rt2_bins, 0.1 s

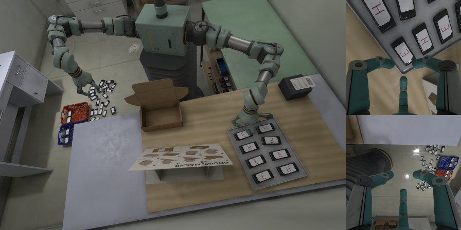R 464 -314 1059, 0 0 -100, -6 -100 0, 50, tips 0 -33 147, 28 16 147, -29 16 147. L 446 544 932, 18 11 -98, 84 50 21, 42, tips 0 29 133, 25 -14 133, -25 -14 133. Base. Camera 816 367 1785, -37 -23 -90, -28 95 -13

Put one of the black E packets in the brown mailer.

0 128 128 128 128 128 128 165 128 128 128 128 128 128 128 128 128 120 130 128 128 128 131 179 128 128 128 128 128 128 128 128 128 128 132 125
